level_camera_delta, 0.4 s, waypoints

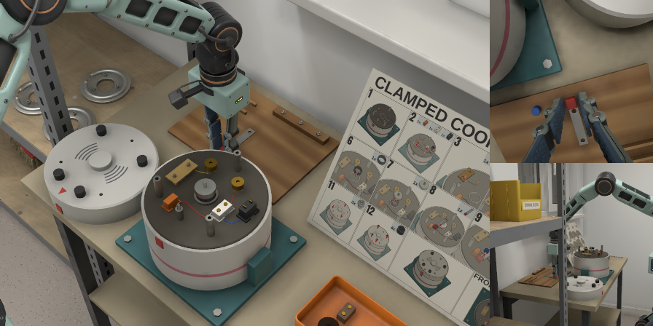R -61 1004 919, 0 100 0, -73 0 68, 25. Base. Camera 1754, -1 75 66, 100 2 0

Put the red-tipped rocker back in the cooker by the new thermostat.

R500500500500500500475 B500500500
